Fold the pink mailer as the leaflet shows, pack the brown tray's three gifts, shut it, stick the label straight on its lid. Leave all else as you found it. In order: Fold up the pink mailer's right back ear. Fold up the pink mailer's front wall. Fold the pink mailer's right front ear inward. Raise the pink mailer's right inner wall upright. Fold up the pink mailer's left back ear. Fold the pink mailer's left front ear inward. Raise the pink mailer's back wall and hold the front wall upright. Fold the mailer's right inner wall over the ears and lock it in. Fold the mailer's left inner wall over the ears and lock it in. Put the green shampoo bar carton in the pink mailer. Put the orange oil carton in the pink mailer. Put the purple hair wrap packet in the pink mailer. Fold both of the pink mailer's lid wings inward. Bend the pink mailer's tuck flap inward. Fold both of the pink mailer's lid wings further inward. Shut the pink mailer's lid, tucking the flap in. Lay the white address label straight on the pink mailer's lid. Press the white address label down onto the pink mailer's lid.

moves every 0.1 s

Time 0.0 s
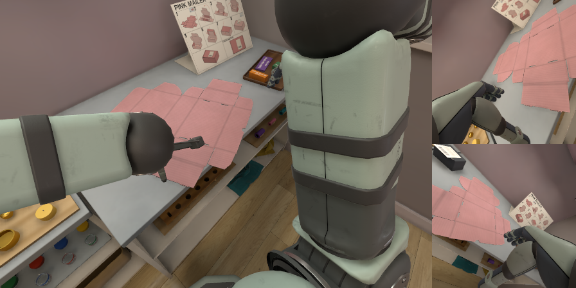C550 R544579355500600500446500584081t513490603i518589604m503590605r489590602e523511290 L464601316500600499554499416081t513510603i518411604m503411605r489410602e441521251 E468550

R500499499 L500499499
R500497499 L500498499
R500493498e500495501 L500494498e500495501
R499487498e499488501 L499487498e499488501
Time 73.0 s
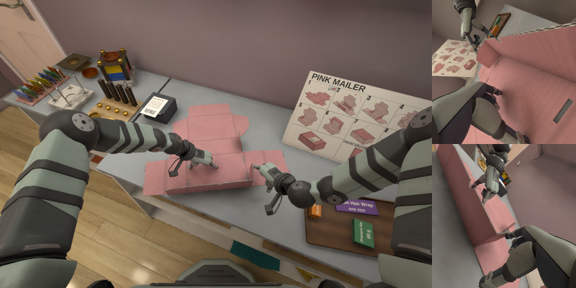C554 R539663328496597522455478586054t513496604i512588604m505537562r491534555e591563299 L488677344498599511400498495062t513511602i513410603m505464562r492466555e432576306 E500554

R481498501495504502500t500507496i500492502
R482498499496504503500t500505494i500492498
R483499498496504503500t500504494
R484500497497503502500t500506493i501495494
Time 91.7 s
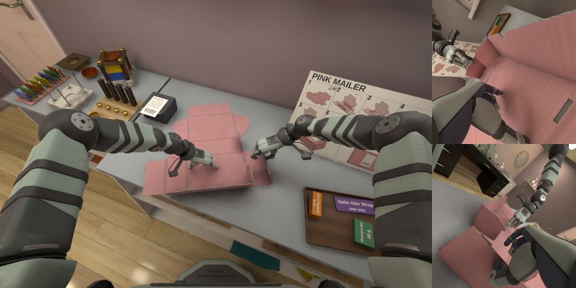C554 R542662347485599498402485487022t513514591i514561592m506536563r491534555e584572303 L488677344498599511400499495062t513511602i513410603m505464562r492466555e432576306 E500554

R508502501500500498500i501495500
R508503501i500495500
R508502501500500498500i500495500
R509502501i500495500 Li510502500
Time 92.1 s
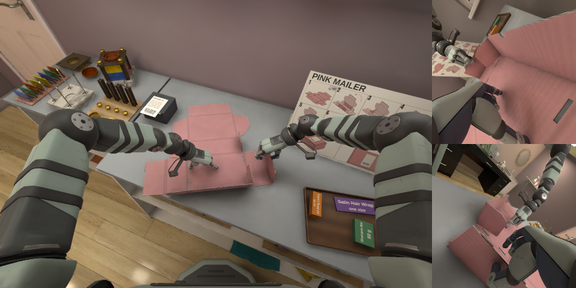C554 R546663347488599498402488488021t513512591i514555592m506536563r491534555e584573303 L488677344498599511400499495062t513511602i513410603m505464562r492466555e432576306 E500554

R508502501501500499500i501495500
R508503501501500498500i501495500
R508502501i501495500
R507502501500500499500i500495500
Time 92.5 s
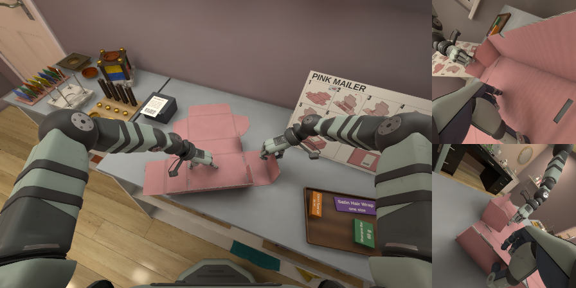C554 R549663348490599499401490487018t513512591i516549592m506536563r491534555e585573302 L488677344498599511400499495062t513511602i513410603m505464562r492466555e432576306 E500554

R506502500i500495500
R504501500500500499500i500495500
Rt500502500i500499500
Rt501506499i501497498m500500499
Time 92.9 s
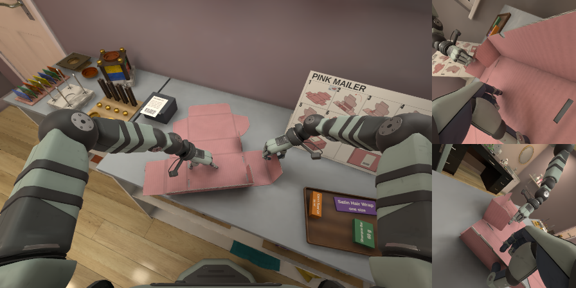C554 R551664348491600499401491487015t513513591i516545592m506536562r491534555e586573302 L488677344498599511400499496062t513511602i513410603m505464562r492466555e432576306 E500554

Rt501511498i502493495m500500497r500500498 Li510501500
Rt501514496i502489492 Li510501500
Rt501511497i501491494m500500497r500500498 Li510501500
Rt501512496i501491496m500500497r500500498 Li510501500
